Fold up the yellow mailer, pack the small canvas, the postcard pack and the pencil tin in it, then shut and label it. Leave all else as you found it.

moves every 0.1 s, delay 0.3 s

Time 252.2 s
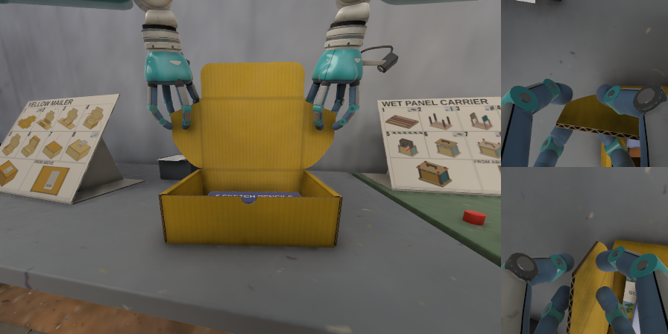C512 R542493345501595533427523436029t500480623i521500624m500523623r479500623e603457293 L461493347500595532572478566031t500522623i522500623m500477623r478500623e401457293 E500512

Rt500506500i494500500m500494500r506500500 Lt500495500i495500500m500505500r505500500
Rt500506500i494500500m500494500r506500500 Lt500495500i495500500m500505500r505500500
Rt500506499i493500499m500494499r506500499 Lt500495500i495500500m500506500r506500500
Rt500501499i498500499m500494499r507500499 Lt500495500i495500500m500506500r501500500
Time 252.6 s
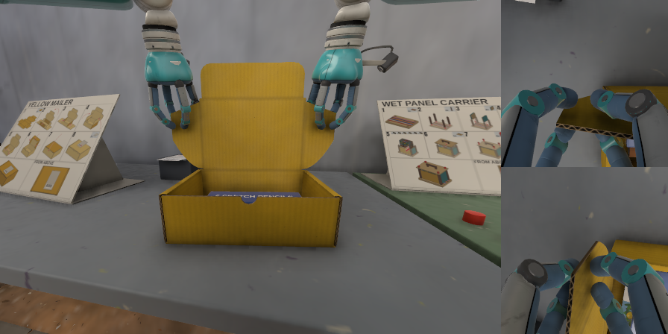C512 R542493345501595533427523436015t500488624i514500624m500516624r485500624e603457293 L461493348500595532572478566019t500515623i516500623m500483623r484500623e401457293 E500512

Rr506500500 Lt500494500i494500500m500506500
Rt500506497i492500496m500494497r505500497 Lt500494499i494500499m500506499r499500499
Rt500512494i485500492m500488493r512500492 L500499499t500498498i497500498m500504498r504500498
Rt500516491i479500487m500481487r519500486 Lt500493495i491500494m500511493r511500495
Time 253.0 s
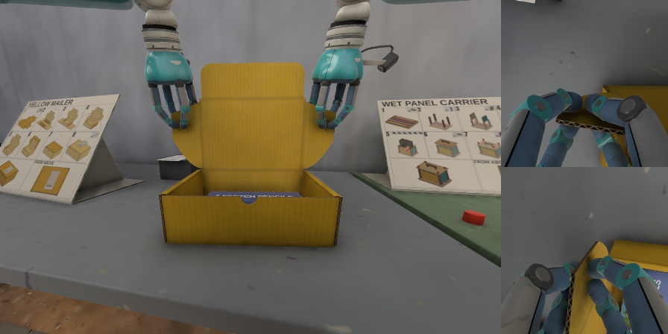C512 R542493344501595532427523436009t500490624i512500624m500511624r491500624e603457293 L461493347500595532572478566008t500509624i511500624m500488624r487500624e401457293 E500512

Ri478500487m500480487 Lt500489493i484500490m500518489r518500491
Lt500486491i480500487m500521486r520500488
Ri480500488 Lt500487492i481500488m500520487r519500489
hold
